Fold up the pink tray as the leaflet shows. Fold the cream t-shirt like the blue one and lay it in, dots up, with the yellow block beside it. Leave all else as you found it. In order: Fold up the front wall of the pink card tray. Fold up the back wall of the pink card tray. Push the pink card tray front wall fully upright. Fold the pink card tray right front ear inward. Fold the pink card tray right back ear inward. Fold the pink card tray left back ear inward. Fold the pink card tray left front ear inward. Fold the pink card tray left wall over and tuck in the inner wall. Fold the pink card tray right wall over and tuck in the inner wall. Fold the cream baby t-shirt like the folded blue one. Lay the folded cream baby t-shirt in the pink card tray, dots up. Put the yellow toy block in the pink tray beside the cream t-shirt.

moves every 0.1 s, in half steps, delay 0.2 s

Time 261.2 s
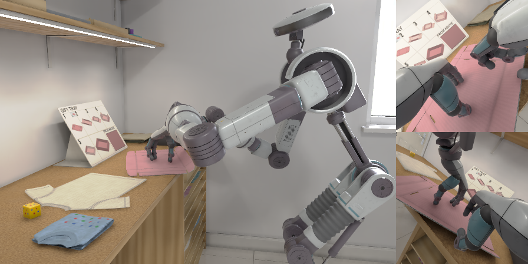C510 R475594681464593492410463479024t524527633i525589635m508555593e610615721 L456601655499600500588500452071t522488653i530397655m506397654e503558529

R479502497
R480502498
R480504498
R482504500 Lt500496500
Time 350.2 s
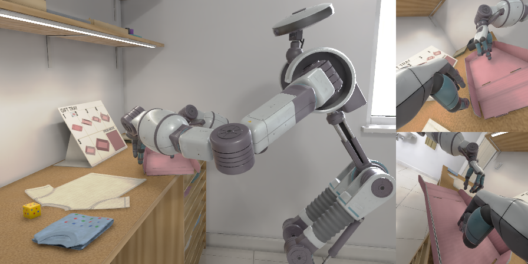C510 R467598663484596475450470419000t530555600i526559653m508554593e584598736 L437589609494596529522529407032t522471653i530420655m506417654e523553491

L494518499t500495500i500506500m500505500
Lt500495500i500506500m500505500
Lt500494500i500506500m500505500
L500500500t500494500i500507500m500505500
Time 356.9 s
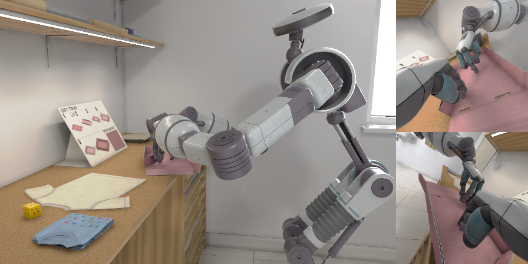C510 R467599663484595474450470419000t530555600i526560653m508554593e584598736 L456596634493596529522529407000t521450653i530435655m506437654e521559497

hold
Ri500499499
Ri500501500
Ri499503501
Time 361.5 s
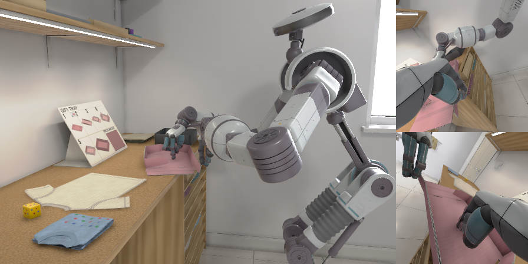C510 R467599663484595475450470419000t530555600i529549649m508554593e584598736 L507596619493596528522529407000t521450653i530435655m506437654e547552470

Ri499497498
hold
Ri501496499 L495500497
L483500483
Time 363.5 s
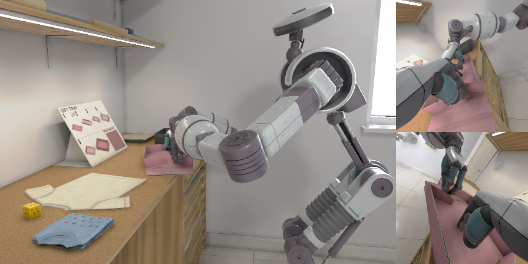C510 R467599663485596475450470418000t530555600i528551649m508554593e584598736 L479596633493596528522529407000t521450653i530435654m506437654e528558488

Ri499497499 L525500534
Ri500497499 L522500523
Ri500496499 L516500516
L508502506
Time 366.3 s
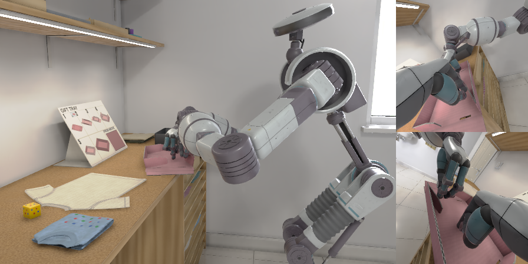C510 R467599663484595475450470419000t530555600i528550649m508554593e584598736 L484590641493596529522530407000t521450652i530435654m506437654e524559493

R498518501i500498499 L496484441513510503500t500524502i501472503m499477502
L497494427514512501500t500531501i500471500m500472501
Ri500498499 L497498427516512500500m501481499e553472433
L497504430517510502500i499488498m501485499
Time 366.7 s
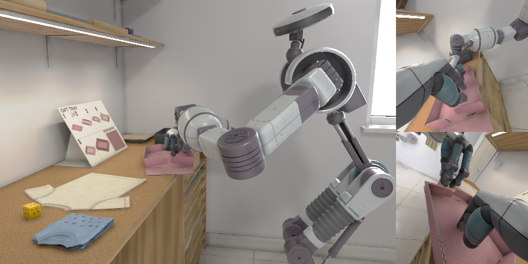C510 R467599663484595474450470419000t530555600i528550649m508554593e584598736 L484584633493594535518535408023t521464654i530419657m505422656e528555487

L497510430520508502500
Ri500498499 L500520430521504501500
L500530430523502502500
L501534432524500501500
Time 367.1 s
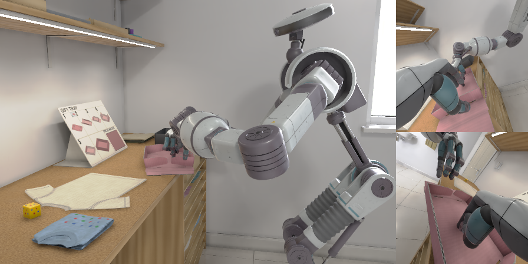C510 R467599663484595474450470419000t530555600i528550649m508554593e584598736 L484584618494588547511547413059t521482654i530402655m506403655e541551473

Ri500497499 L500534438524500501500e570518468
L501528450518500500500
L499520467511500501500
L499512486506500501500
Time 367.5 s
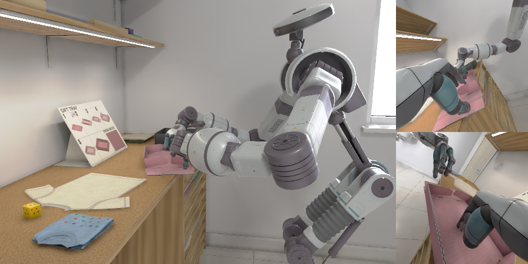C510 R467599663484595474450470419000t530554600i528550649m508554593e584598736 L485590604492578562509563423060t521482654i530402655m506402655e559555464

Ri500498499
L498502501
Ri499498499
Ri499499499
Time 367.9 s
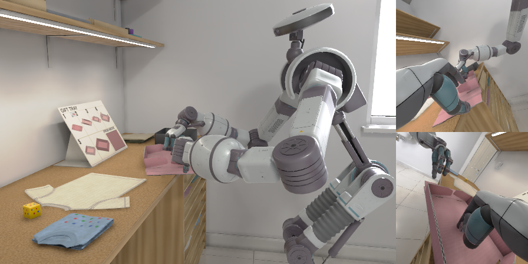C510 R467599663484595475450470419000t529554600i528550649m508554593e584598736 L485591602492576564509565424060t521482654i530402655m506402655e562557464

hold
hold
Ri499499500 L498502501
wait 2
L497526503
L497550505
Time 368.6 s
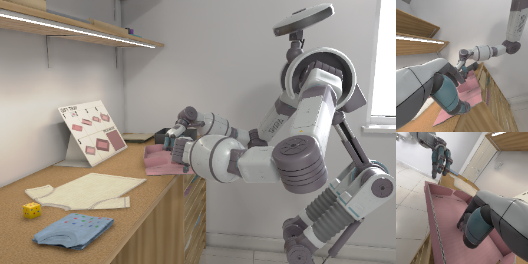C510 R467599663484595475450470419000t530554600i528550649m508554593e584598736 L485591602492576564509564424060t521482654i530402655m506402655e562557464

Ri499499499 L497558505e503528513
Ri499500500 L496548508
L497528521
L497512534
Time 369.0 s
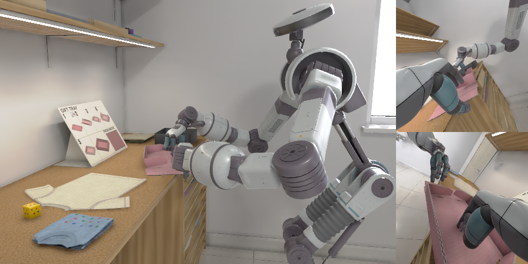C510 R467599663484595475450470419000t529554600i528550650m508554593e584598736 L485599603492576564509565424060t521482654i530402655m506402655e562561466

Ri498501500 L494498536
Ri498501500 L493488532
Ri498501500 L495470519
L496454508e484472493
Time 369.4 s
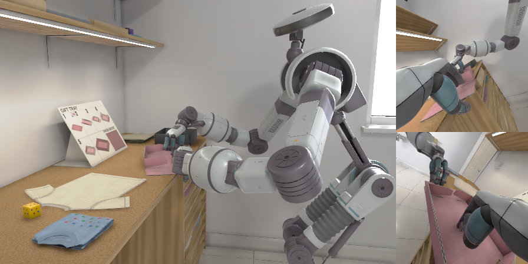C510 R467599663484595475450470419000t529554600i527551650m508554593e584598736 L484602609492576564509565424060t521482654i530402655m506402655e558565470

L495444507
L494442515
L493442526497500500500t501499499
L490446532496500498500t501498499
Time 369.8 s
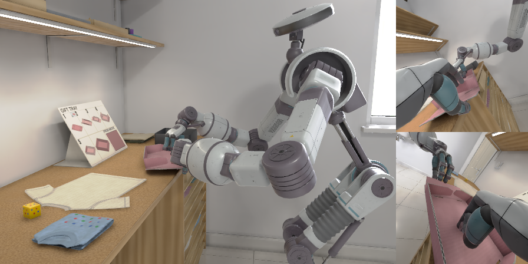C510 R467599663484595475450470419000t530555600i528550649m508554593e584598736 L484592612492576564509564424061t521483654i530402655m506402655e555560469

L492466522
L495488509
Lt500496500
hold
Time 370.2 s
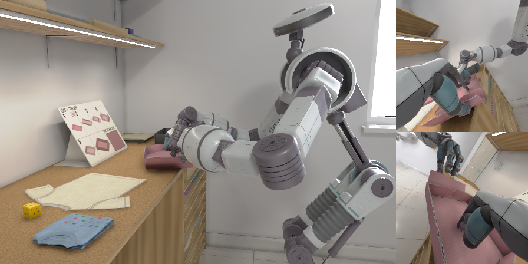C510 R467599663485595475450470419000t530555600i528551649m508554593e584598736 L482583616493578562510563423062t522484653i530402655m506402655e550556470

Ri499500500 L497500503t500498500i500502500m500502500
L494492515494500499500t499499500i500506500m500505500
L491484530490500500500t499500500e459472513
L488478546489502499500i500506500m500505500e444468523
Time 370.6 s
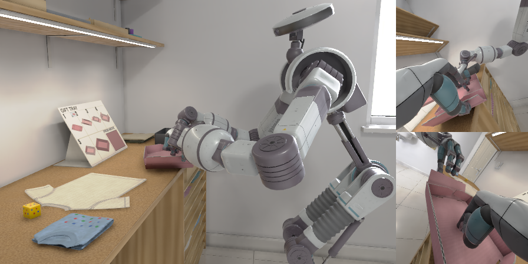C510 R467599663484595475450470419000t530555600i528550649m508554593e584598736 L482583616493578563510563423061t522484653i530402655m506402655e549556470

L489480556489502499500i500506500m500505500e440478534
L487486560489500499500m500505500e441486541
Ri499500500e506508492 L487492560489500499500t500491500i500505499m500501500e443490541
L488500551t501478498i500511497m500504498e455496537
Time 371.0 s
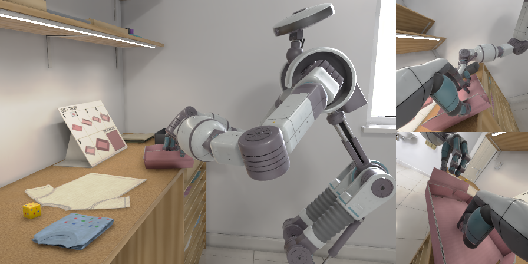C510 R467599663484595475450470419000t530555600i528550649m508554593e584598736 L481579624494582557509557418057t522486653i530409655m506408655e539551475

L490506539497500500500t501482499i500508498m500502499
L495506522t500488499m500504499
Ri499499500 Lt500498500i500500501m500503501
Lt499499500
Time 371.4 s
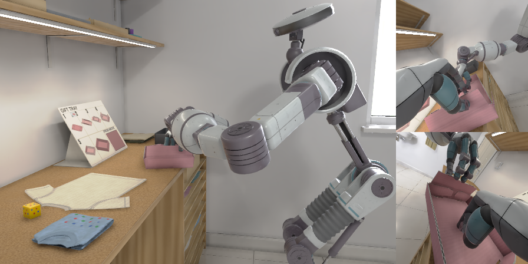C510 R467599663484595475450470419000t530555600i528550649m508554593e584599735 L478579635494585552510552415036t522473653i530420653m506413653e529550483

L497502503i500492501m499498501
Ri499500500 L497502503500500500500t499498500i500493501
Lt499497500
Ri499500500 Lm500499500
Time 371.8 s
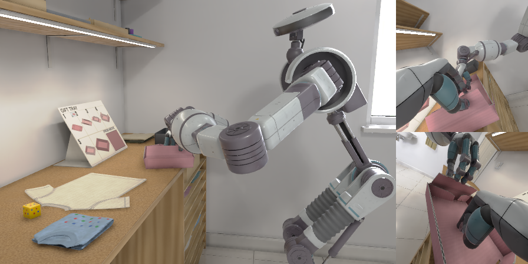C510 R467599663484595475450470419000t529554600i527550650m508554593e584599735 L478579636494585552510552415039t522474653i530416654m506414654e529550483

Ri499501500 Lt499496500
Ri498501500 Lt499495500
Ri498502500
hold
Lt499495499
Ri498501501
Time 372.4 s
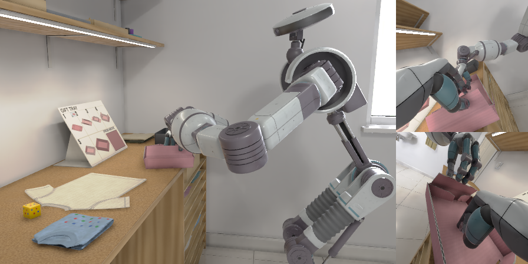C510 R467599663484595475450470419000t530555600i528551649m508554593e584599735 L478579635494585552510552415040t522473654i530413655m506413654e529550483

Ri499500501
Ri499500500 Lt498495499
Ri499500500
Lt498494499
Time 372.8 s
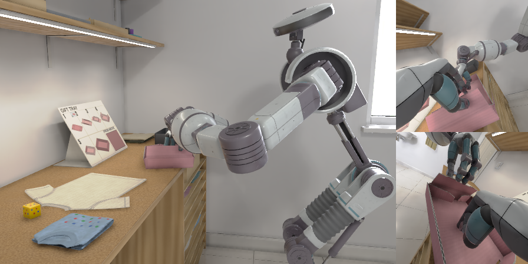C510 R467599663484595475450470419000t530554600i528550650m508554593e584599735 L478579635494585552510552415040t522473653i530413655m506413654e529550483

hold
Lt499495499
hold
hold
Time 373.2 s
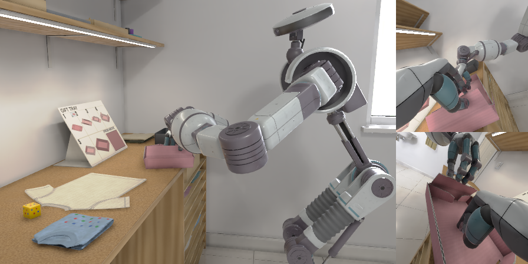C510 R467599663484595475450470419000t530554600i528550649m508554593e584599735 L478579635494585552510552415039t521472653i530413655m506413654e529550483

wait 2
Ri499501500
hold
Lt500496499
hold
Ri499500500
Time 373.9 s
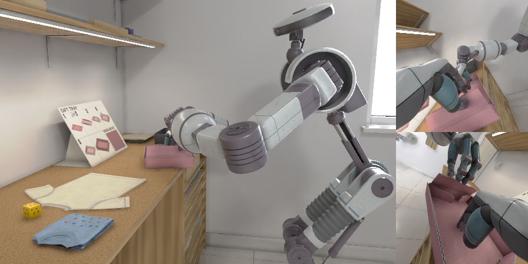C510 R467599663484595475450470419000t530555600i528550649m508554593e584599735 L478579635494585552510552415039t521471653i530413655m506413654e529550483

Lt500496500
Ri499499500 L497502500t500498500i500501500m500501500
L497500490t501496500i500502500
Ri500498500 L498498476t501494499i500504499m500502499
L498498460
L495496447t499500500i500499500m500501500
L493498441m500500501
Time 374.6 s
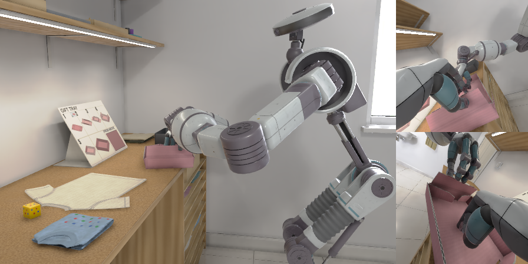C510 R467599663484595474450470419000t529554600i528550650m508554593e584599735 L478578632494585552510552415034t522469653i530415654m506414654e532549480

Ri499499499 L490500441t499503501
L490504441e535484466
Ri499501500 L489504442t500501500
Ri498502501 L487504440
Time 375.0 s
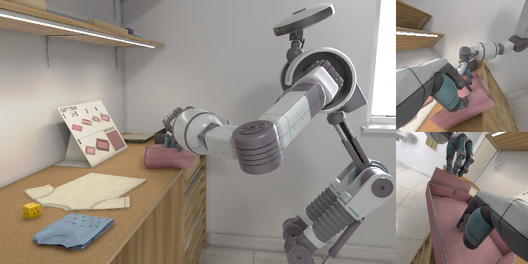C510 R467599663484595474450470419000t529553600i527551650m508554593e584599735 L478578620494585552510552415036t521471653i530414654m506414655e539547473

L489510442t500499500
Ri498503501 L488512445
L487512449
L491510466
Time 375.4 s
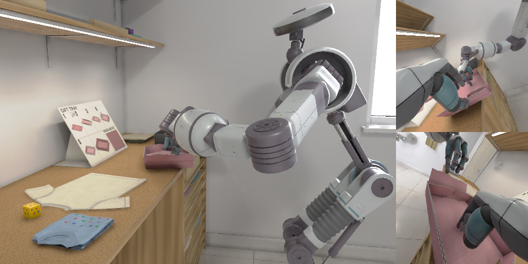C510 R467599663484595474450470419000t529554600i527551650m508554593e584599735 L476578607494585552510552415036t521471653i530414654m506414655e547545467

Ri498503501
Ri498503501
hold
Ri498502501 L497504500
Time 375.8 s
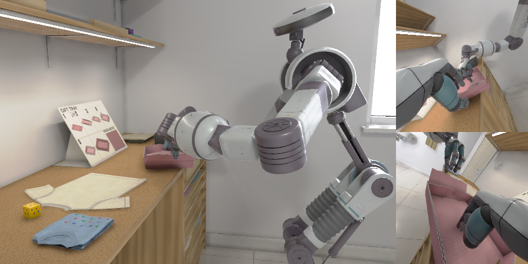C510 R467599663484595475450470419000t530555600i527551649m508554593e584599735 L475580601494585552510552415036t521470653i530414654m506414655e549545465

L495520491
Ri499501501 L493536485e507504496
Ri499501500 L494546492
L494544505
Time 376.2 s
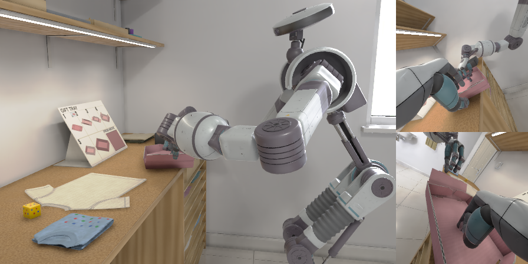C510 R467599663484595474450470419000t530555600i527551650m508554593e584599735 L475581601494585552510552415036t521470653i530414654m506414655e549545465

L496532524
L494514536
Ri499500500 L493494545m500499500
L494486549
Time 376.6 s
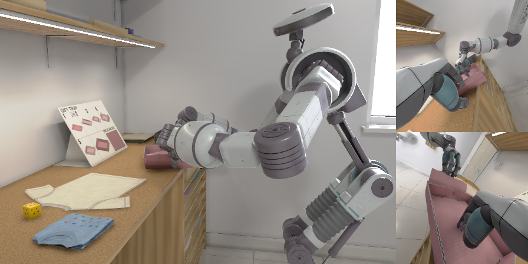C510 R467600663484595475450470419000t530555600i528551649m508554593e584599735 L474589602494585552510552415035t521470653i530414654m506415654e548549468

Ri499499500 L493486555e462500526
Ri500498500 L491488559m500499500e457498530
Ri500498499 L493492560
Ri500498499 L493496560
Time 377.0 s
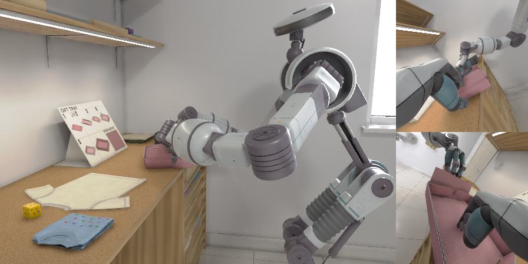C510 R467599663484595475450470419000t530555600i528551649m508554593e584599735 L473586611494585553510553416036t521470653i530414654m506413654e543550471

L493504555
L492510548
Ri500498499 L495516538494500499500m500498501
L494520531489500499500
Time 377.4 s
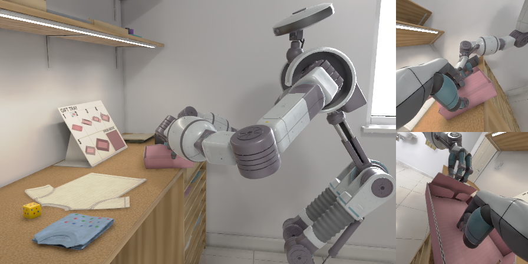C510 R467599663484595475450470419000t530555600i528550649m508554593e584599735 L472585623494585552510552415035t521470653i530415654m506415654e535552478

Ri500498499 L495520522479500499500i500495502e461470522
L497520515472500497500i501494502
L496514508480498498500m500498501
Ri500497499 L498510504492498499500i501495501m500499501
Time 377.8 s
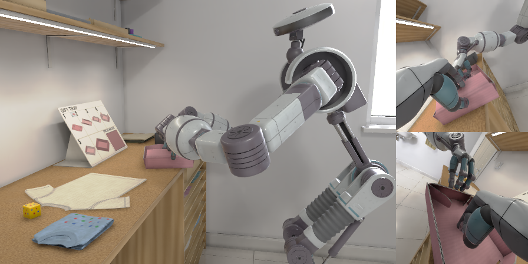C510 R467599663484595475450470419000t530555600i528550649m508554593e584599735 L471588629495590543510543410035t521470654i530416654m506414654e527548484

L499506498497500500500
hold
Li499502500
Li499503499
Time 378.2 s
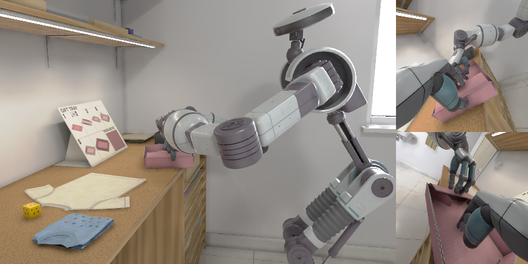C510 R467599663484595475450470419000t530554600i528550649m508554593e584599735 L471589629495593537511538408038t521470653i531411656m506413655e525547485

Ri500498499 Lm500500501
hold
hold
Ri500499499 Lm500499500
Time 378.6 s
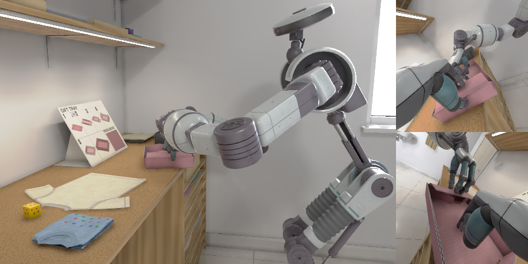C510 R467599663484595475450470419000t529554600i528550649m508554593e584599735 L471589629495593537511538408036t521470653i530414655m506413655e525547485

L499506498m500499500
L499502493m500500499
L500500487
L500500484m500501500
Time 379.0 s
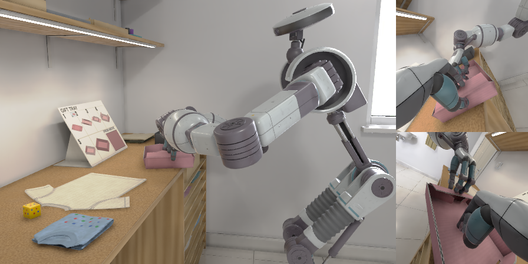C510 R467599663484595474450470419000t530555600i528550649m508554593e584599735 L471589629495593537511538408036t521470653i530414655m506413655e525547485

L499502486
Ri500498499 Li500502500
hold
Ri500497499
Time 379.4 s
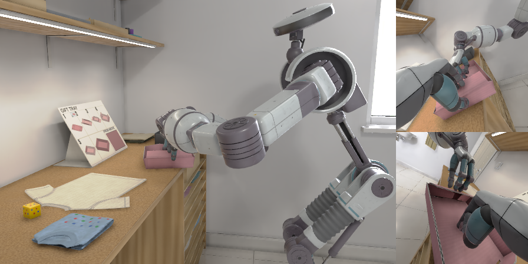C510 R467599663484595474450470419000t530555600i528550649m508554593e584599735 L471588626496593537511538408037t521470653i530412655m506413655e527547483

Li501503500
L497506500497500500500t500497500i500504500m500503500
L497510505492500499500t500496499i500504499m500502499
L496514508486500499500t501489498i500508498m500504499
L496520511480500498500t502480495i500514497m500506498
L498526510475500498500t502475492i500518495m500508497
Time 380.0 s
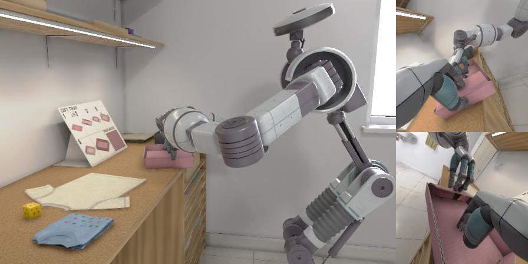C510 R467599663484595475450470419000t530554600i528550649m508554593e584599735 L471589627496594535511535407032t521467653i530414655m506415654e526546484

L496528508469500497500t502482494m500507498
L497528505466500497500t501489497m500505499e458476540
L497534505468500495500i499511497e461480540
Ri500498499 L497540503472500497500t501491497e470488535
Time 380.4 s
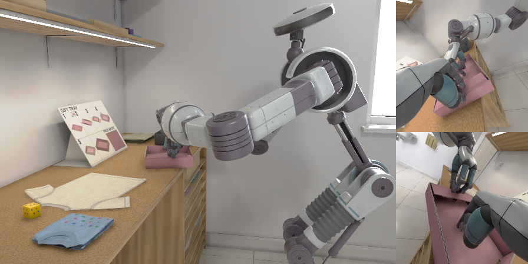C510 R467599663484595475450470419000t530554600i528550649m508554593e584599735 L471591628498599516512516402006t523450648i530424652m506423652e518542491

L497546500479500497500t501490497i499510498m500503500e480498526
L497550497485500497500t501490496i500510497
L498552494t501489496i500510497
Lt501490496i500509497
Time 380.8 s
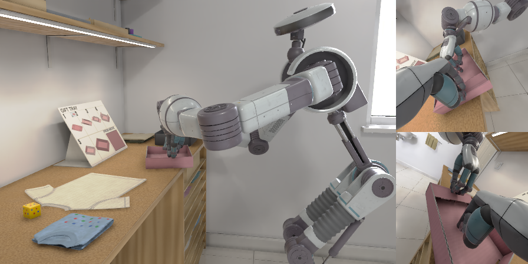C510 R467599663484595475450470419000t530554600i527551650m508554593e584599735 L471591629499600503512504401004t523449649i529426652m506424652e513538496

Lt501491497i500507498m500501500
L496552493t501493498
L496542493496502498500t501494498i500506499m501500500
L497520490t500502501i500501500m500498501
L498500488502502499500t499512504i500495502m500494502
L498492491511500501500t499518504i500492502m500493502
